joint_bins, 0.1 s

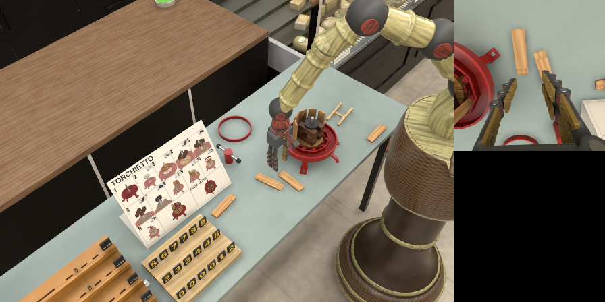R joints -22 42 16 95 0 27 47, 572 223 110, -2 0 -100, 42 91 -1, 48. Torso joints 414. Base. Camera 249 1228 1415, 31 -57 -76, -91 -42 -5

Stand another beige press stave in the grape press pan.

125 133 128 123 126 127 119 93 128 128 128 128
